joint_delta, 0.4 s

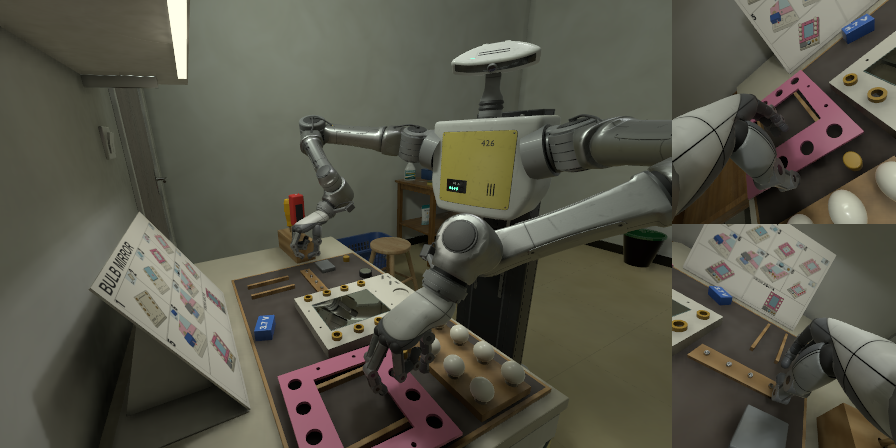R joints 81 79 -97 131 -152 62 -69, 548 -283 63, 22 10 -97, 95 -23 20, 1, tips 18 38 122, 19 64 124, 7 47 80, -11 44 71. L joints 81 61 -101 110 44 -43 75, 680 192 49, -3 1 -100, -96 28 3, 65, tips 12 -11 134, 25 -92 135, 7 -92 136, -11 -43 71. Torso joints 683. Base. Camera 1000 444 426, -59 -75 -29, -77 63 -5

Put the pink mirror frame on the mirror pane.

R500499501499501501500499t500499500i500500500m500500500r500500500 L482489503488481503508499t500500500i500500500m500501500r500500500 B500500500
